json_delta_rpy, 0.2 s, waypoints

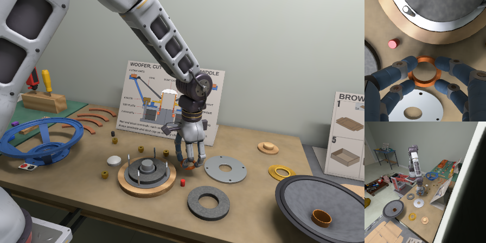R 701 -335 50, 0 0 -100, 77 63 0, 22, tips 21 -17 144, 18 21 146, -18 21 146, -18 -24 146. Base. Camera 108 -455 488, 87 21 -45, 26 -96 5

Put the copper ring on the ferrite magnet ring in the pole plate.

{"arm": {"position": {"x": -8.9, "y": 18.1, "z": 34.0}, "rotation": {"roll": 0.1, "pitch": 0.1, "yaw": 0.0}, "grip": 0.06, "thumb": {"thumb_x": -2.1, "thumb_y": 26.7, "thumb_z": -14.7}, "index": {"index_x": 0.0, "index_y": -43.0, "index_z": -26.9}, "middle": {"middle_x": 0.0, "middle_y": -43.1, "middle_z": -26.9}, "ring": {"ring_x": 0.0, "ring_y": 45.8, "ring_z": -27.6}}, "base": {"forward": 0.0, "left": 0.1, "turn_left": 0.0}}
